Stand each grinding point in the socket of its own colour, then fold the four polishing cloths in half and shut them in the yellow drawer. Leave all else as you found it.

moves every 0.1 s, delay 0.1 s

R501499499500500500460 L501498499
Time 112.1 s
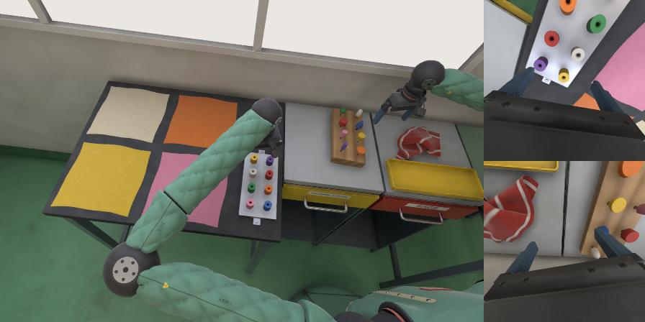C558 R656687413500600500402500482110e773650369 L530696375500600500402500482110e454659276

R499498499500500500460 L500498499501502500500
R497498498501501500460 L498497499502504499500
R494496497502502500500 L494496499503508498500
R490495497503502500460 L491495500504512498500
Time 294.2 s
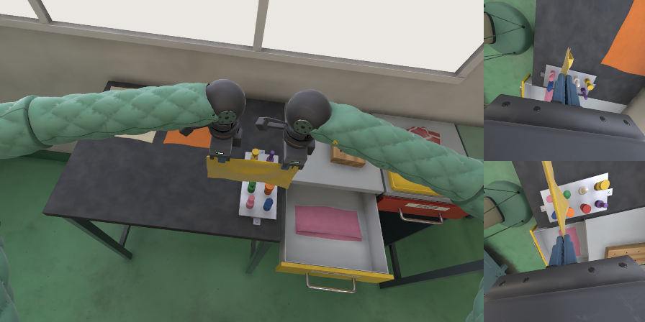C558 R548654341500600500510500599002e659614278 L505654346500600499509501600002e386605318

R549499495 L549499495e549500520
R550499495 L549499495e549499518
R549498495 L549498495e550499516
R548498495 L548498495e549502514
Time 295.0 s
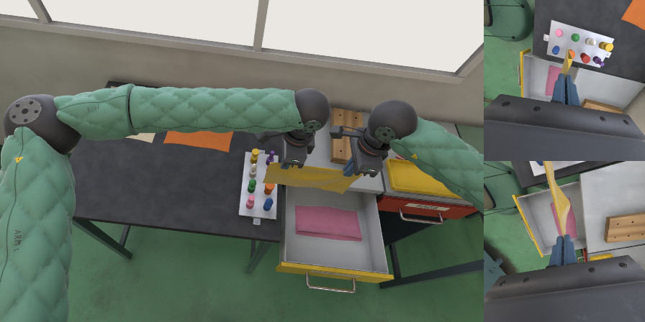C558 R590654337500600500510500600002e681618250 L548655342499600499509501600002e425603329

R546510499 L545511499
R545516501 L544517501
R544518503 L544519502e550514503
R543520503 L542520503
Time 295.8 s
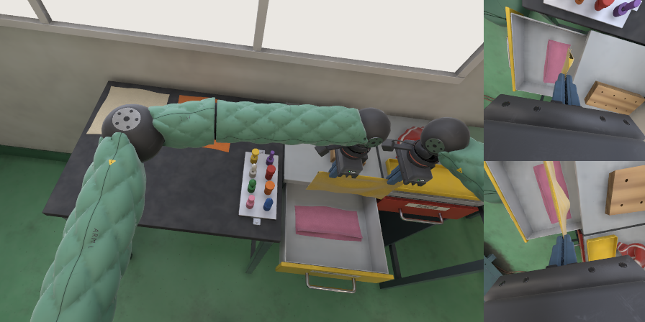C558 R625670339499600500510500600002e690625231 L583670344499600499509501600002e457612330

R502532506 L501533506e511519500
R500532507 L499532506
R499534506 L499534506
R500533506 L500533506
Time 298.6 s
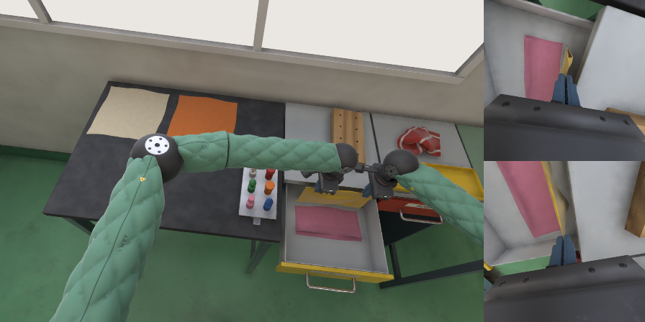C558 R627712348500600502510498599002e687635237 L585712352500600501510499599002e461633330

R498514497504500499500 L498514496504500499500
R498513494505500499500 L498512493505500499500
R498511491506500500500 L498511490506500499500
R498512489506500500500 L498511489507500499500
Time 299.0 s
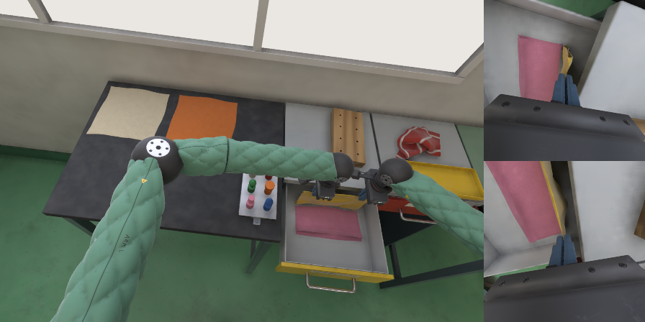C558 R626719346501600508510492599002e688638234 L584720350501600509510491599002e461636330

R499511488506500499500 L498511489506500499500e505504499
R498511488506500499500 L498510489506500500500
R498510488506499500500 L498510488506500500500
R498509487506500500500 L498510487505500499500
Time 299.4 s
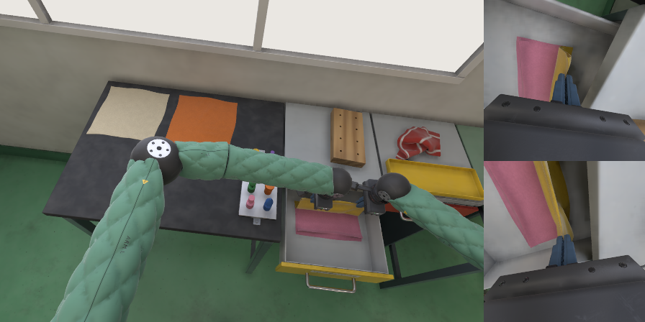C558 R626724342502599517509483598002e690639228 L584725346501598518510482598002e461636330

R498509487505500500500 L497510487505500499500
R498510487505500499500 L497509487505500500500
R498509487506500499500 L498509487505500500500
R498509487506500499500 L498510487505500500500
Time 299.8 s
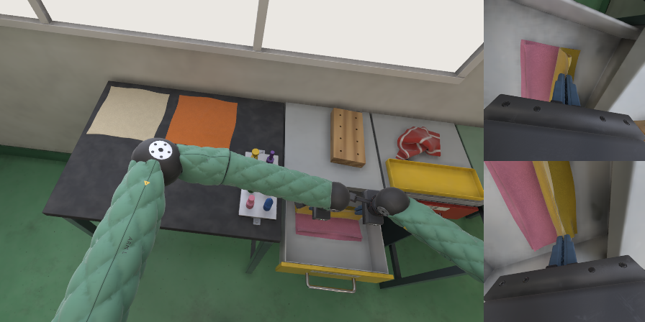C558 R626729336503597524509476597002e692640222 L583729340502597524510475596002e461637330

R498510487505500500500 L498510488506500499500
R499510488505500500500 L498510488506500499500e507504499
R498510487505500499500 L497510487505500499500
R498509487505500499500e502502493 L497509487505500500500
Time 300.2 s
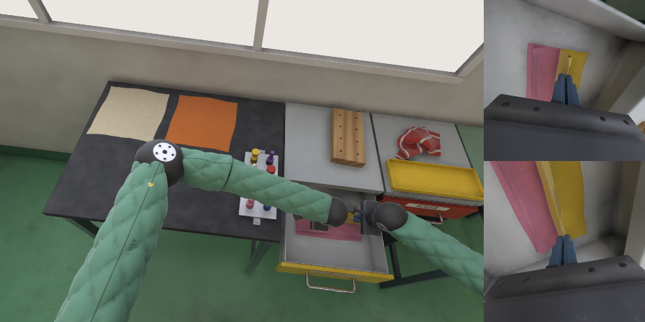C558 R625734331503595531509469595002e693642216 L583734335503595532509468594002e463638330

R498507487505500499500 L497508487505500500500
R498508486505500500500 L498508486504500500500
R497509484504500500500 L498508485504500500500
R498507486504500499500 L498507486504500500500
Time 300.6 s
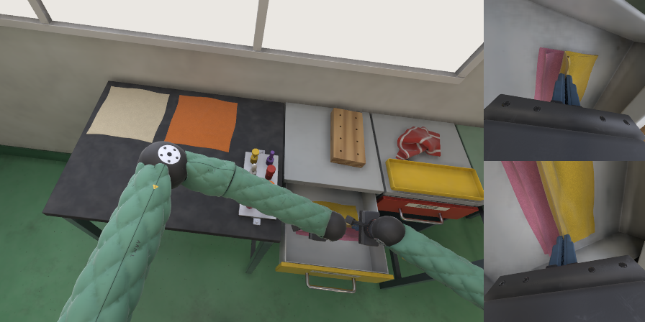C558 R624738326503593538509462592002e694642212 L582738330503593538509462592002e465640329

R499506488503500499500 L498506488503500499500
R498504492502500500500 L498504492502500499500
R498501496501500500500
hold
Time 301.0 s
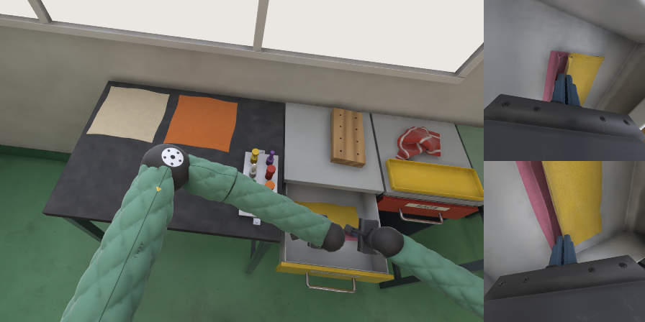C558 R624740323504591540509460591002e695642209 L582741327504591541509459591002e465641329

hold
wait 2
L498498499
R498498499 L497498499
R498498500
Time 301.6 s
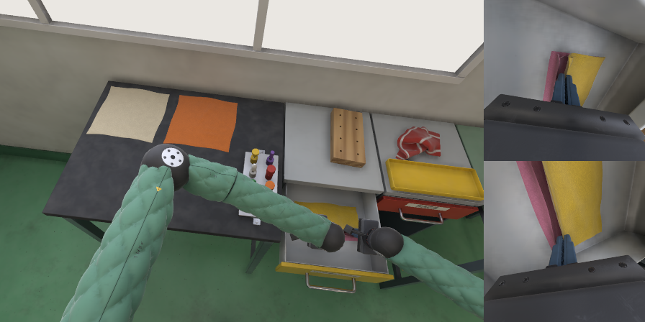C558 R624740323504591540509459591002e695642209 L582740327504591541509459591002e465641329

hold
hold
R499498499
R499498499500500500518 L498498499500500500518
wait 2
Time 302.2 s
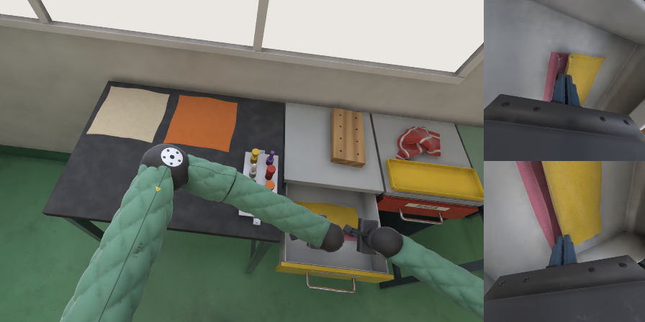C558 R624740323504591540509460591006e695642209 L581740327504591540509459591003e465641329

hold
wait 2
R499497498 L500498498
R499495497499500500500 L500496497499500500500
R499493495498500500500 L500493495498500501500
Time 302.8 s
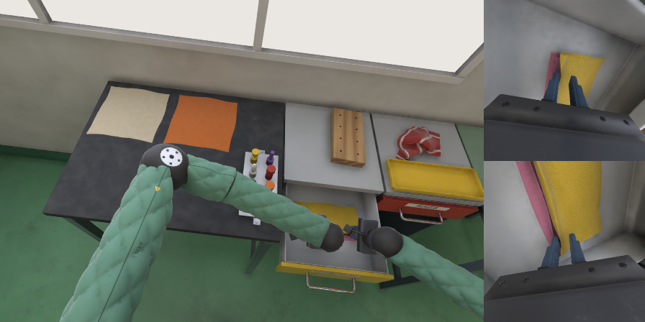C558 R624740322504592540509460591020e695642209 L581740327504591540509459591020e465641329

R498491494497500500500 L500491494497500501500
R498488493495500500500 L501488493496500500500
R499485494494500500500 L500486493495500500500
R498481495492500501500 L499482494492500501500
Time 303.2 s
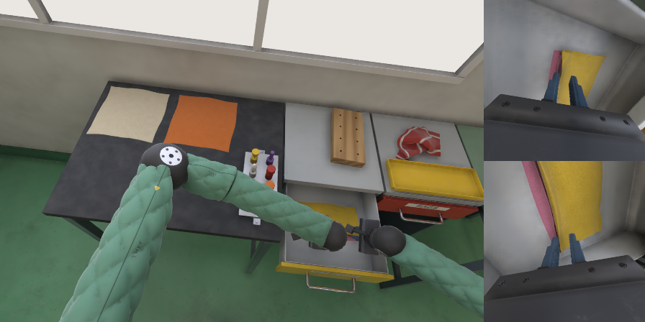C558 R624736320504594535509465593020e695641208 L582737324503593536509464593020e464640329

R498478496490500501500 L499479495490500501500e497494501
R499476497489500501500 L499476497489500501500
R499474499490500501500 L499474498490500501500
R499472500491500501500 L499472501491500501500
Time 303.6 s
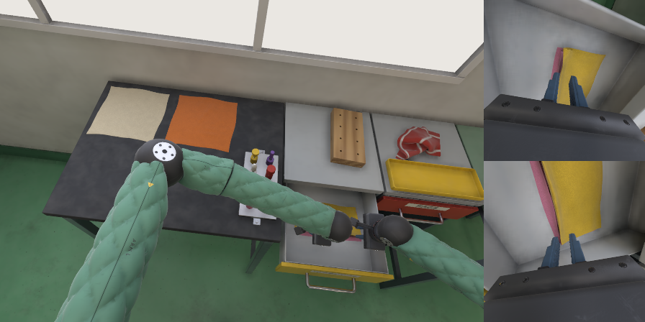C558 R623728319502598522509478597020e695638211 L582728323502597523510477597020e461636330

R499470503492500500500 L500470503492500501500
R500469504492500500500 L500469504492500501500
R499470504492500501500 L500470503492500500500
R499477503494500501500 L499476502494500500500e502496500
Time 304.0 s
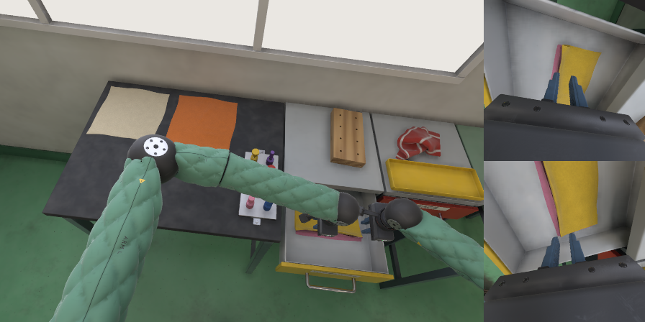C558 R624716321501599510509490599020e694636214 L582716324501599511510489599020e458633331

R499484502496500500500 L499483502496500500500e502495500
R500491500 L499490501e506499499
hold
hold
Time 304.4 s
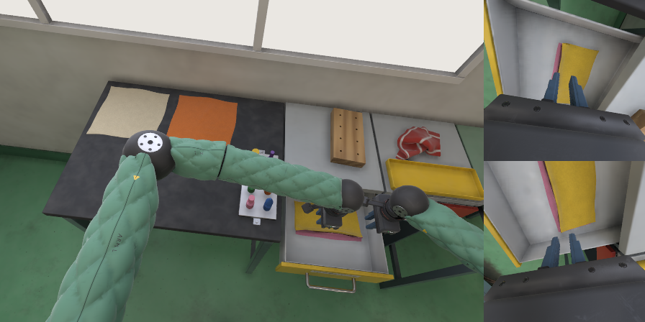C558 R624710321501600505509495599020e694633216 L582711325500600506510494599020e458630331

hold
hold
L499498499
R498493499500500500518 L499494499500499500518
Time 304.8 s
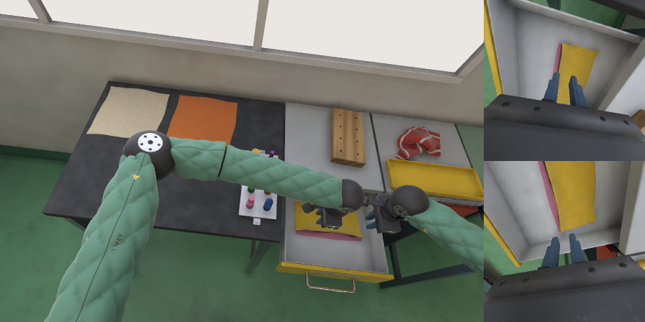C558 R624711321501600505509495599020e694633216 L582711325500600506510494599020e458631331

R498485500499500500500 L498485500499499500500
R498472501498500500500 L498472501498500500500
R498459502498501500500 L497459502498500500500
R495452503497501500500 L494453503497500500500e498480501
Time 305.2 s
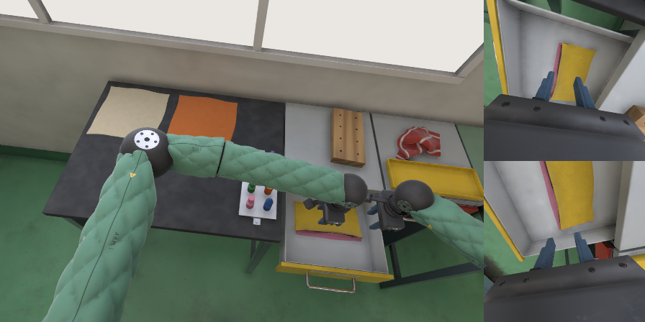C558 R623701322500600503510497599038e694631217 L582701326500600504510496599038e456627331

R491452504497500500500 L490452505497500500500
R481457508498500501500 L481457509
R469467512e490494533 L469467513499500500500
R459474516499500500500 L459474516
